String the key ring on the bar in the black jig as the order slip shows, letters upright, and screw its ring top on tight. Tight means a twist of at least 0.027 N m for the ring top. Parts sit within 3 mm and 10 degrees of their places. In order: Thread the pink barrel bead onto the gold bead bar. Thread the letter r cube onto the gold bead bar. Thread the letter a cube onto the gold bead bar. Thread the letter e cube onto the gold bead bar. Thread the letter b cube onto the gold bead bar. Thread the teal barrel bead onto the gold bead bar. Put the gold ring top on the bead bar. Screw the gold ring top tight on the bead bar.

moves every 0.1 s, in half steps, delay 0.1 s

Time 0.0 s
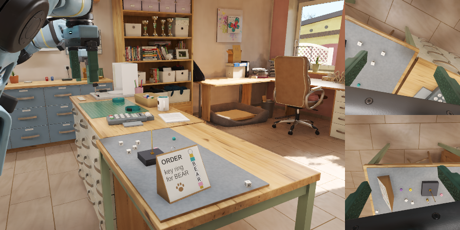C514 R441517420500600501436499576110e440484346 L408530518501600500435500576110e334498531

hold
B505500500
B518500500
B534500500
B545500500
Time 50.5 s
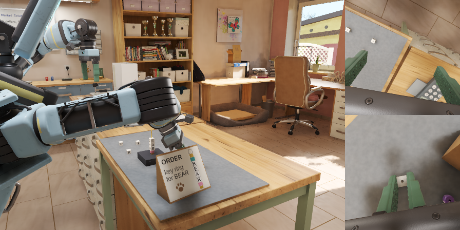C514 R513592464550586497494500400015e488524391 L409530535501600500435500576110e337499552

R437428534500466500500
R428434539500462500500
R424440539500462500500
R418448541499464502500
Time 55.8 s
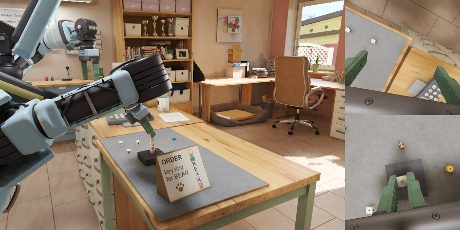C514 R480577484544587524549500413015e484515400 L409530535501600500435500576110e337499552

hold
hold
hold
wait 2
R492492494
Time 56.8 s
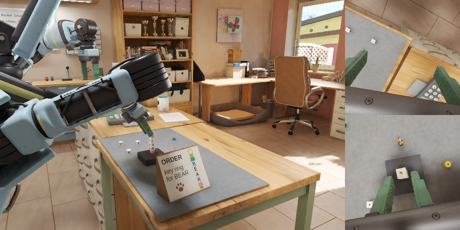C514 R477574482544587524549500413028e484514400 L409530535501600500435500576110e337499552

R540486537500496500500
R562488556499494502500e498504523
R571490570502492501500e496508536
R568496579502492501500e495514548
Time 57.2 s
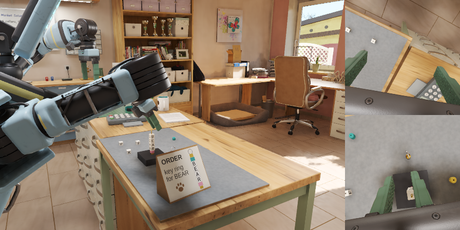C514 R486571491542587526553500415028e483514402 L409530535501600500435500576110e337499552

R562504588500492500500
R552516596501492498500
R539528599501492498500
R525538601501492498500
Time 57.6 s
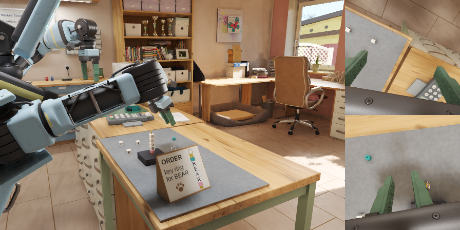C514 R499573510540587528558500418028e481519415 L409530535501600500435500576110e337499552

R514542600503490499500
R503548599503490499500e455546594
R499552595501492498500e442548592
R495554580501494498500
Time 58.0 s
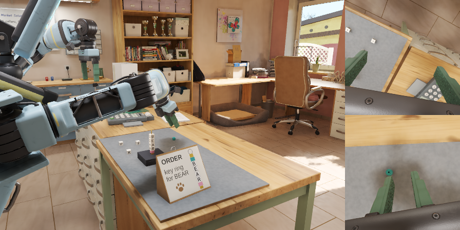C514 R502582531538587531563500422028e474529435 L409530535501600500435500576110e337499552

R496554556
R497546530503498499500
R499534511
R501518503
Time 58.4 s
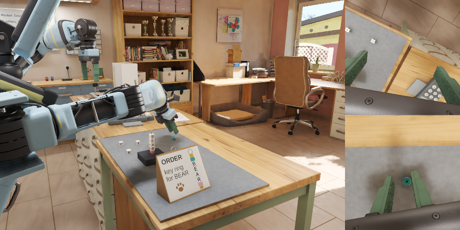C514 R501593541538587532564500424028e464539448 L409530535501600500435500576110e337499552

hold
hold
hold
R500508496
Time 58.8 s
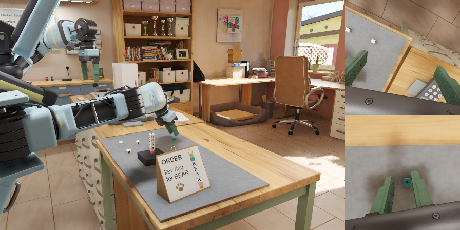C514 R501594541538587533565500424028e464540448 L409530535501600500435500576110e337499552

R500518491498500499500
R499524493
R499524497
hold
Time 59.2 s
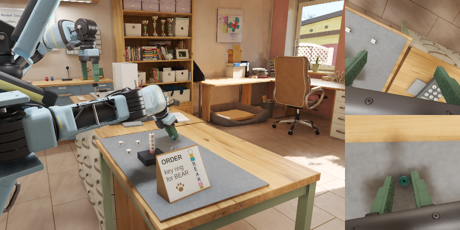C514 R501598540538587532565500424028e465541447 L409530535501600500435500576110e337499552

R500506500
hold
R500500500500500500482
hold
hold
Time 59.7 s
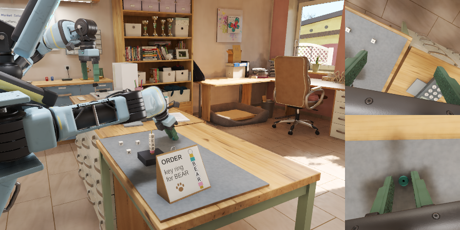C514 R501599540538587532564500424016e465542447 L409530535501600500435500576110e337499552

hold
hold
R500500500500500500495
R500500500500500500504
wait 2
R500488500
R499474497
R495454487
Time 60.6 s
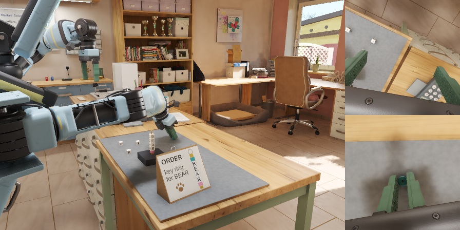C514 R501598540538587532565500424015e465542447 L409530535501600500435500576110e337499552

R490440471500498500500e530448461
R481432451e541434442
R472432433499498502500
R468436423
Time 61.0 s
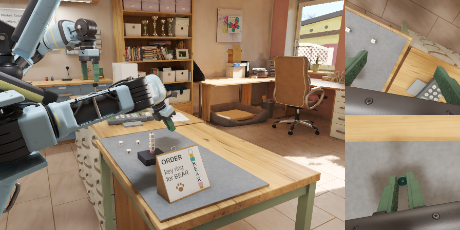C514 R497583530538586533565500424015e473529435 L409531535501600500435500576110e337500552

R467438420499498502500
R466446417
R464450414499498502500e523454420
R463462411e518460420
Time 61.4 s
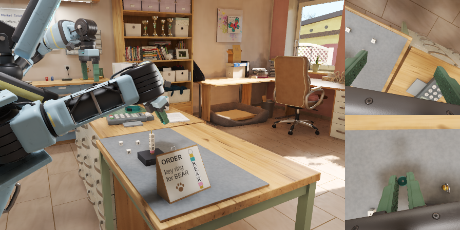C514 R491572515538586534566500425015e479521422 L409530535501600500435500576110e337499552

R463470407e517470419
R462480404497498501500e516480417
R461488406e513486417
R465496416e508488428
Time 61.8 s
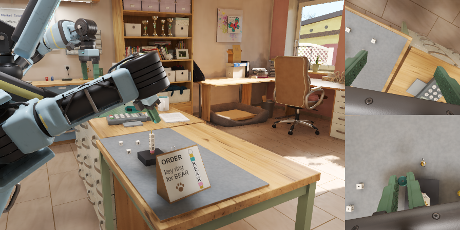C514 R482566495537586534568500426015e483514405 L409530535501600500435500576110e337499552

R470502428500498500500
R480506453
R490506475
R497504492
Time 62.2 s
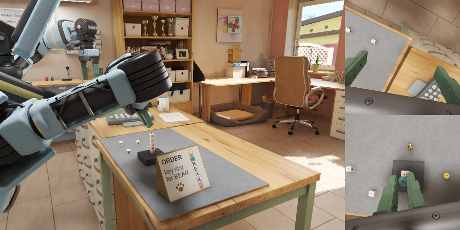C514 R477567482537586535568500427015e484513391 L409530535501600500435500576110e337499552

hold
hold
hold
R506502505
R514504511
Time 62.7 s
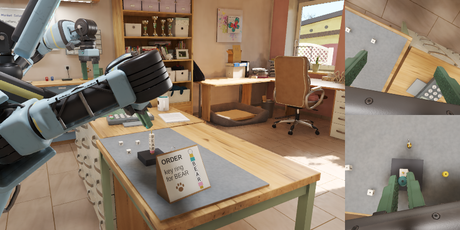C514 R477567482537587534568500427015e484513391 L409530535501600500435500576110e337499552

R514506511
R511508510
R506508505
R502508501
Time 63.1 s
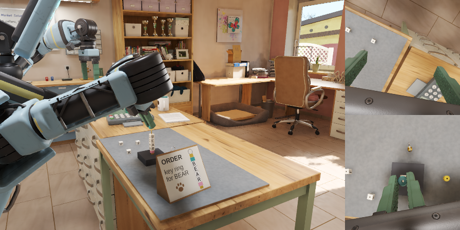C514 R480568484537587534568500427015e485514392 L409530535501600500435500576110e337499552

R500508500
R500510500
R500508500
R498508499
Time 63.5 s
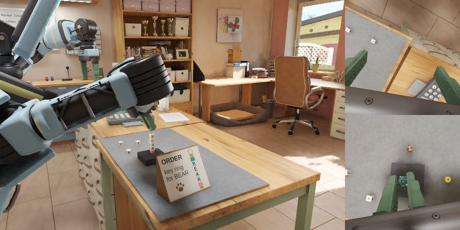C514 R480570484537587534568500427015e485515393 L409530535501600500435500576110e337499552

hold
hold
hold
R500504500
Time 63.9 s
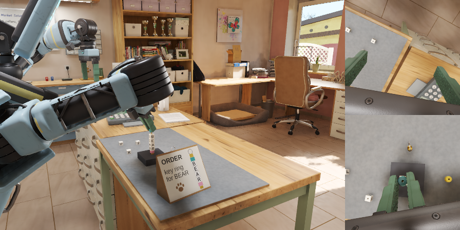C514 R480571484537586534568500427015e485516393 L409530535501600500435500576110e337499552

R500510500
R500510500
R502508501
hold
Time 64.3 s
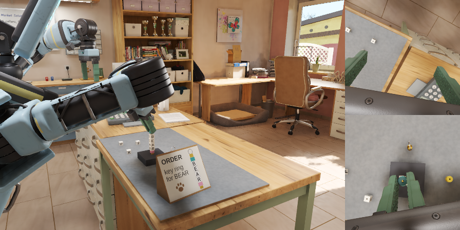C514 R480573484537587534568500427015e485516393 L409530535501600500435500576110e337499552

R500504500500500500513
hold
hold
hold
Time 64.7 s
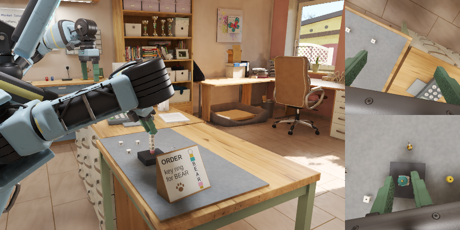C514 R480573484537587534568500427028e486517393 L409530535501600500435500576110e337499552

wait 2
R494494495
R486488487
R484480483499500502500
R489478486496498505500
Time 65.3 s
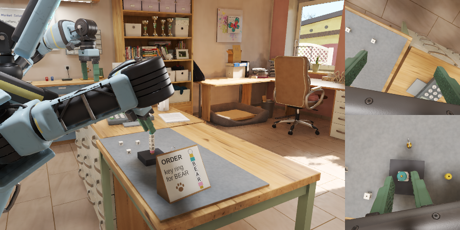C514 R478572482536587534568500427028e485516392 L409530535501600500435500576110e337499552

R509478500489496508500
R530482517485492513500e495490515
R545494531482488520500
R554506535479488521500
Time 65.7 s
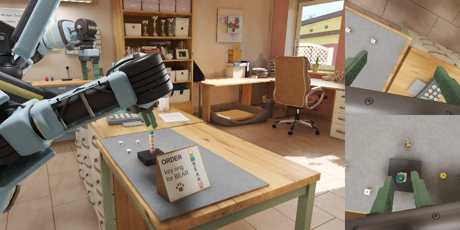C514 R483567484526593527572500431028e485514394 L409530535501600500435500576110e337499552

R555526533477488520500
R551542531475486519500
R547558527475486519500
R541564522476488517500
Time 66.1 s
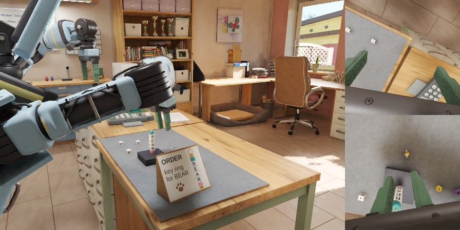C514 R494576491509599511579500439028e485522408 L409530535501600500435500576110e337499552

R532566516480490515500e490536562
R523564513486492511500
R514550509493496505500
R505534503
